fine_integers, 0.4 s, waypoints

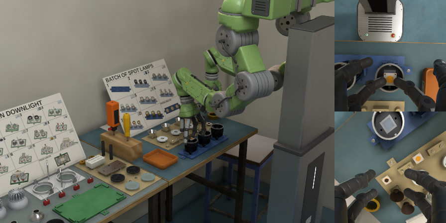R 432 -147 115, 0 0 -100, 56 83 0, 46, tips 18 -31 146, 18 31 146, -18 31 146, -18 -31 146. L 333 98 92, -26 0 -97, 0 100 0, 98, tips 18 79 145, 18 -36 146, -18 -14 145, -18 14 146. Base. Camera -807 1560 995, 61 -69 -39, -75 -66 0
43151,-14732,11535,9218,30032,-12,4551,1847,-3073,14637,1842,3077,14613,-1842,3071,14632,-1842,-3062,14640,33324,9808,9179,-27,-28779,-43,9846,1815,7858,14545,1842,-3588,14646,-1842,-1369,14548,-1842,1377,14551,0,0,0

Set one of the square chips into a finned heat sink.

43123,-14747,11527,9305,29989,2,4599,1847,-3099,14642,1842,3113,14620,-1842,3106,14623,-1842,-3092,14631,33248,9811,8106,-77,-28804,45,9858,1817,7707,14544,1842,-3577,14647,-1842,-864,14347,-1842,877,14352,-48,1,-1
